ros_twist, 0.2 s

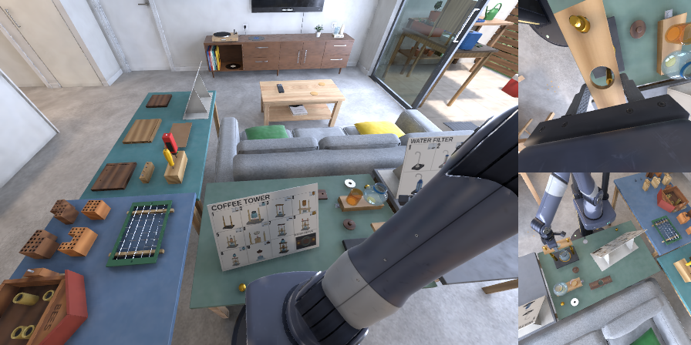R 261 -360 258, 0 -1 -100, 100 1 0, 58. Base. Camera 18 146 845, 66 -5 -75, -8 -100 0

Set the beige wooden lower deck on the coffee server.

twist: {linear: {x: 0.001, y: -0.005, z: -0.143}, angular: {x: 0.00, y: 0.00, z: 0.00}}
gripper: {position: 0.048}
cmd_vel: {linear: {x: 0.000, y: 0.000}, angular: {z: 0.00}}
